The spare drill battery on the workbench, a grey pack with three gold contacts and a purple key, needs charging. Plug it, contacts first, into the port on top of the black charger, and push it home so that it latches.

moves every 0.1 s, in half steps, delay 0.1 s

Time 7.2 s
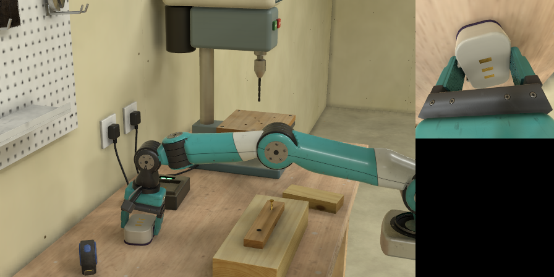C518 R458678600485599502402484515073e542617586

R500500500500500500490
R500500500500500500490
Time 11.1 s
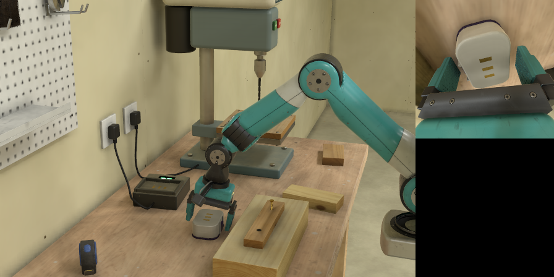C518 R502677606484599503404483524094e566576589

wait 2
R498500499508500496500
R500500497516502492500
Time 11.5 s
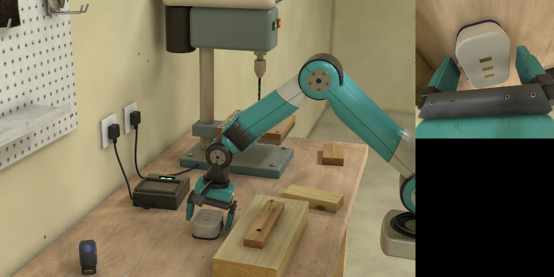C518 R502677606485599506404484524094e566577588

R499502494524502488500
R499502494529502484500
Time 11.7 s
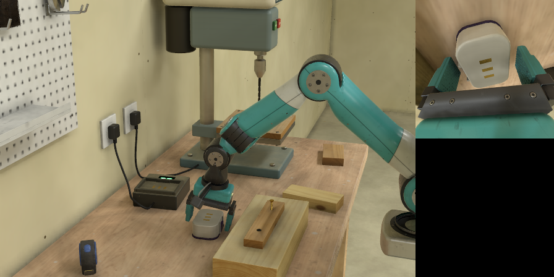C518 R502677606488599511404485524094e565577585

R499502494533502483500
R499500494536502482500
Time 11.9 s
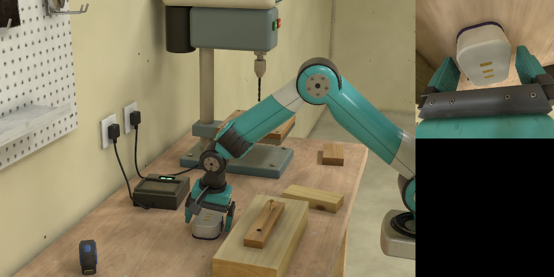C518 R502678605495596526403489523094e562579580

R499500494536504482500
R499502494535504484500
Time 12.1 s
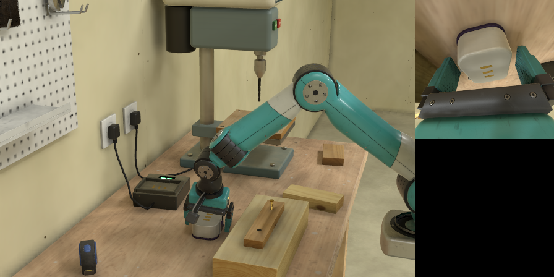C518 R502678605500593536403492522094e558583574

R499502494533502483500
R499500492533502483500
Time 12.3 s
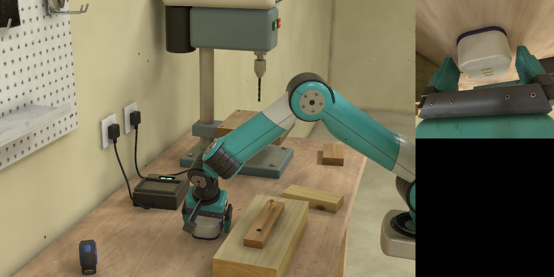C518 R501678604508586550403496523094e555588569

R499500492528502486500
R499500494520502490500
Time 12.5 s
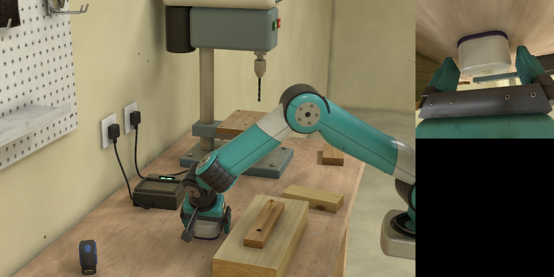C518 R501678603512581557403498523094e551593564

R501500498
R500500500504500498500
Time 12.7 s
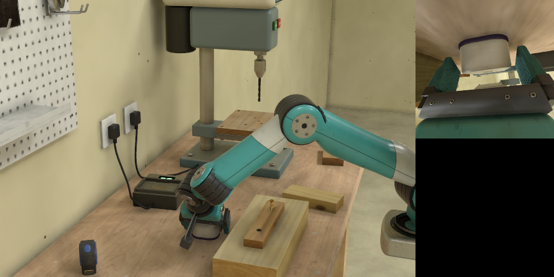C518 R501678603515577562403500524094e550596563

hold
hold
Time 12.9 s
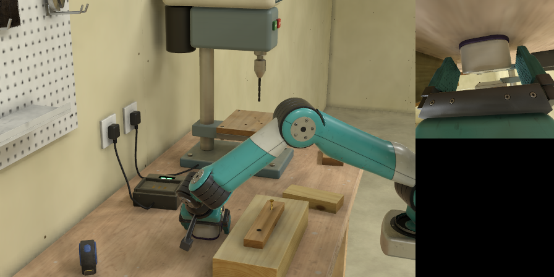C518 R501678603515577562403500524094e550596563

R500500500500500500460
R500500500500500500460
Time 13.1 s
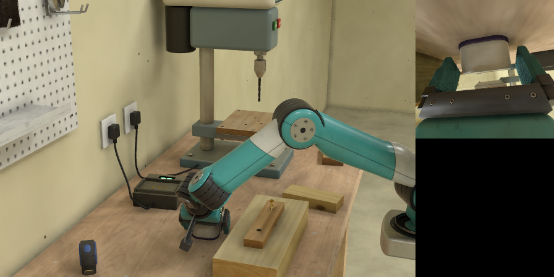C518 R501678603515577563403500524081e550596562

R500500500500500500460
R500500500500500500490
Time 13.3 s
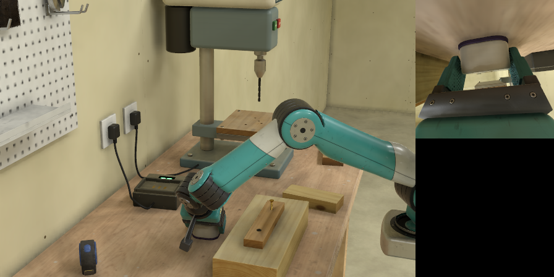C518 R501678603515577563403500524071e550596562

R500500500500500500490
R500500500500500500490
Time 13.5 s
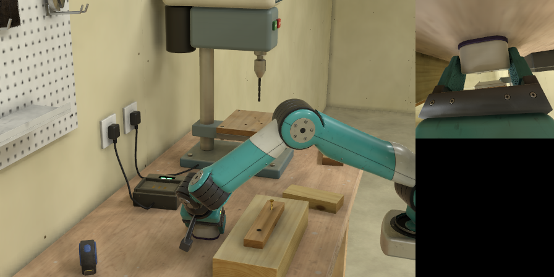C518 R501678603515577563403500524071e550596562

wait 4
R500494500
R502488501499500502500
R502478501493500502500
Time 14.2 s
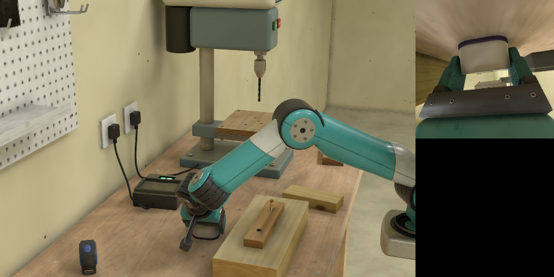C518 R501677603515577562403500524071e550596563

R502472501486502505500
R500468503478504509500
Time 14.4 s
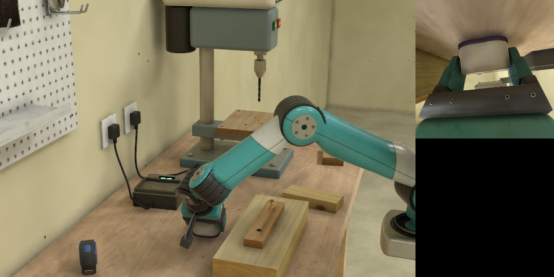C518 R501674603514580558403500524071e552592565

R500470503472504511500
R502474504469504511500
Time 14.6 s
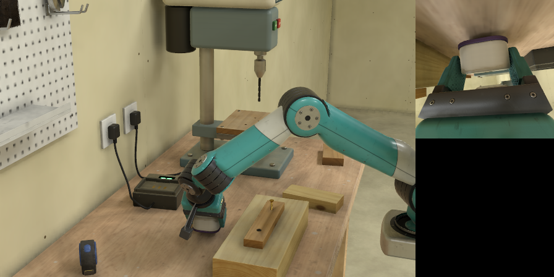C518 R501672604512585551403498525071e556586569

R502476504468504513500
R500478503466502512500
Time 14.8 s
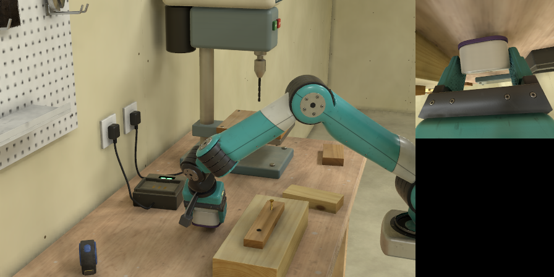C518 R502669604508592537404497527071e560581573

R502478501466502512500
R502478504466504512500
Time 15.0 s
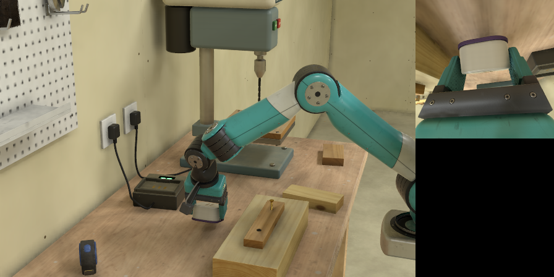C518 R502667604504597525404496528071e564577578

R502480504468504513500
R500482503466504512500
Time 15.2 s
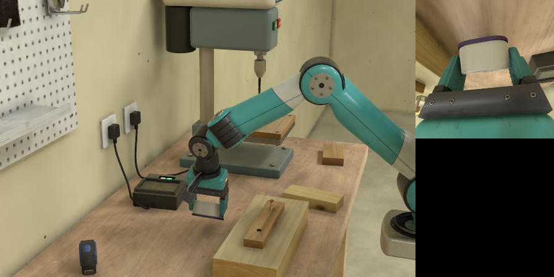C518 R502665605501599515405496530071e567575583

R500486503466504512500
R501488506466504512500
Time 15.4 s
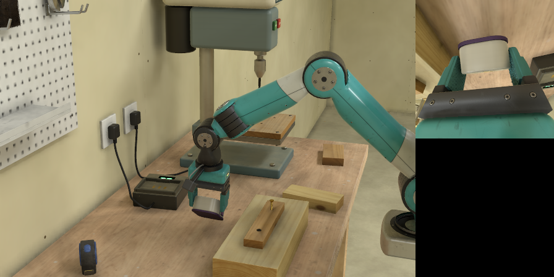C518 R502664605495600499406496533071e569574588

R502490504466504512500
R500490503466504512500
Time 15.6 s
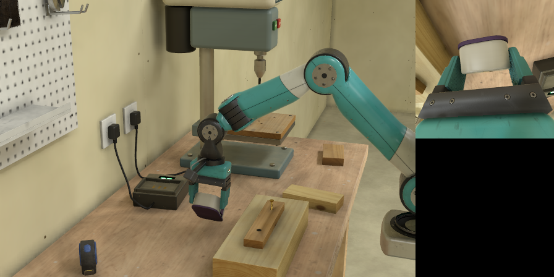C518 R502663605492599490406496534071e571574593

R499492504465504513500
R499496504465504513500
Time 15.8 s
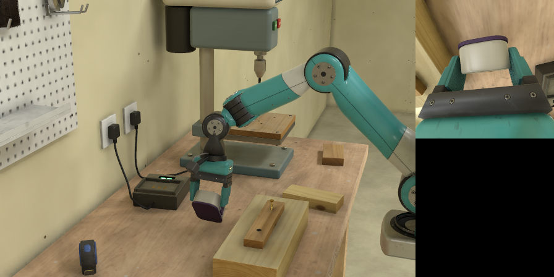C518 R502662605487597477407496536071e572575598

R502498504466504512500
R502500504468504513500
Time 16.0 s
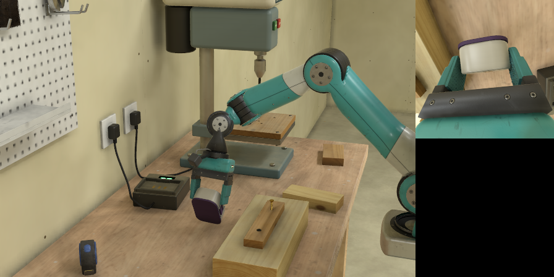C518 R502662606482592465408496538071e572577603

R499500504466504515500
R499502504465502513500
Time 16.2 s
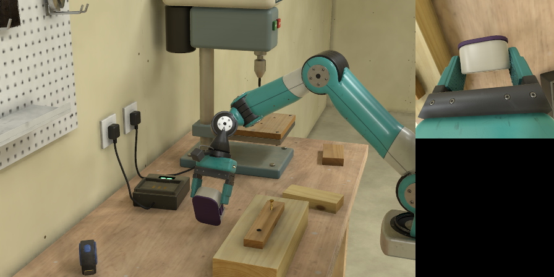C518 R502662606477586454408497540071e572580608

R501504506466502512500
R501504506467504510500
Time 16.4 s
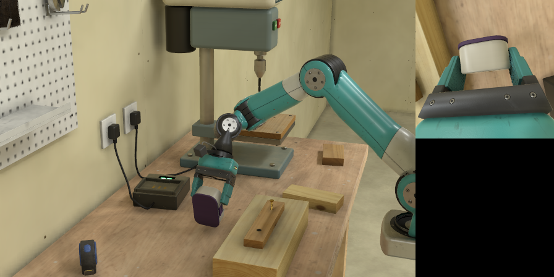C518 R502662607473578444409498541071e571584614

R502504504470504510500
R502502504477502510500
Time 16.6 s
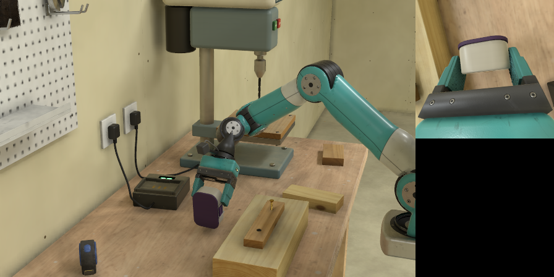C518 R502663607468568434410500543071e571589619

R500500503485500506500
hold
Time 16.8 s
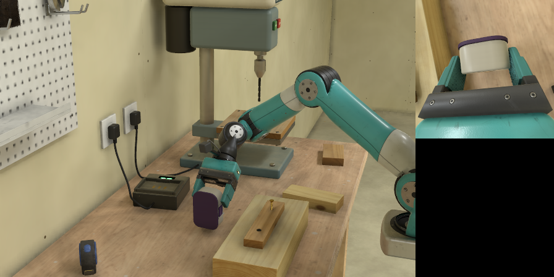C518 R503663608466563430410500543071e571592621

R500500500497500500500
hold
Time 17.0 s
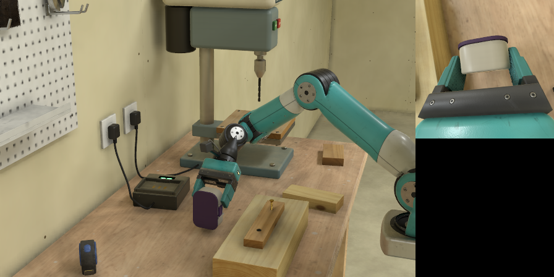C518 R503663608466562429410500543071e571592621

hold
R500502500
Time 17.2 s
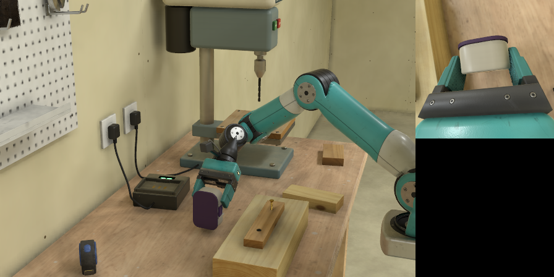C518 R503663608466562429410500543071e571592621

R500508500
R500514500499502502500
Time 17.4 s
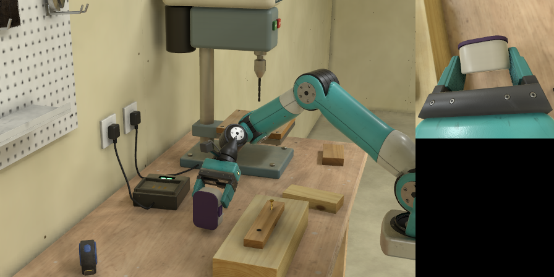C518 R502664608466562429410500543071e570593622

R502516501
R502512501
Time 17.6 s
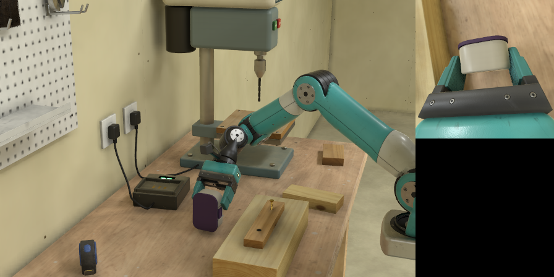C518 R502666608465562429410500544071e570594622

hold
R501500498
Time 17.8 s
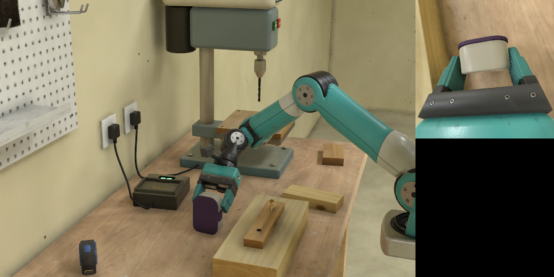C518 R503667608465562429410500544071e570594622

hold
hold
hold
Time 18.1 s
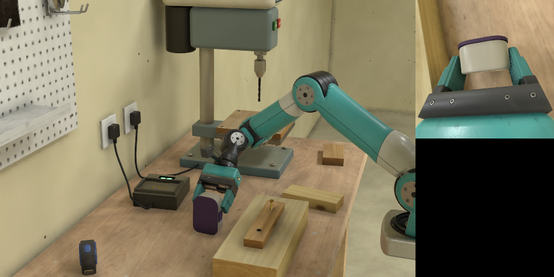C518 R503667608465562429410500544071e570594622

R500498500
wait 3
R500500500500500500523
hold
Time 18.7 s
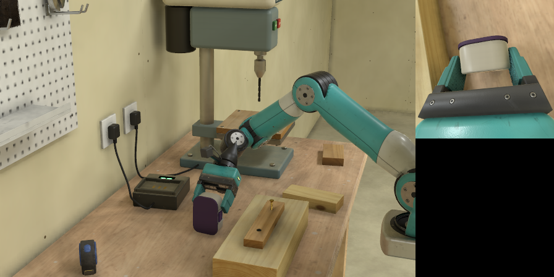C518 R503667608466562429410500544072e570594622

hold
hold
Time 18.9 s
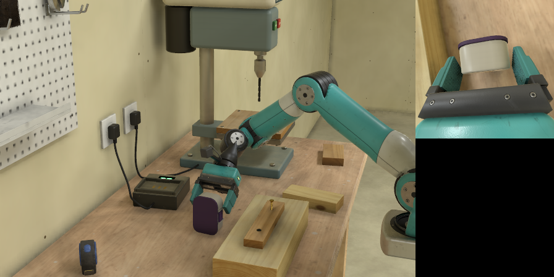C518 R503667608465562429410500544094e570594622

hold
hold
R500500497507500498500
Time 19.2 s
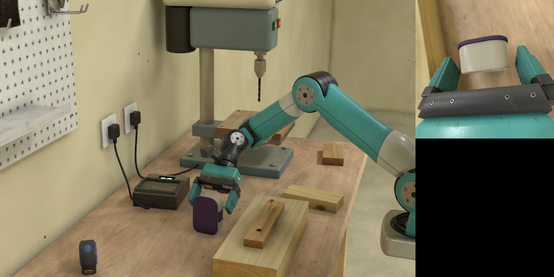C518 R503667608466562430410500544094e570594622

R500500497516500492500
R498500496525500486500
